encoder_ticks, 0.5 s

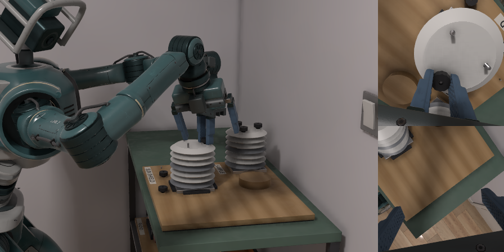R joints 106 74 -76 109 -77 93 154, 435 -325 241, 33 22 -92, 87 -46 20, 110. L joints 99 -8 -83 57 94 -100 -89, 491 -93 153, 0 0 -100, -43 90 0, 22. Torso joints 323. Base. Camera 77 -1545 582, 24 94 -25, 97 -24 0
3259,2894,1187,3284,1177,3110,3797,110,3172,1961,1109,2696,3116,911,1034,22,323,0,0,2048

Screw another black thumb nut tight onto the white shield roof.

3259,2894,1187,3284,1177,3110,3797,110,3172,1960,1109,2696,3116,911,1032,37,323,0,0,2048
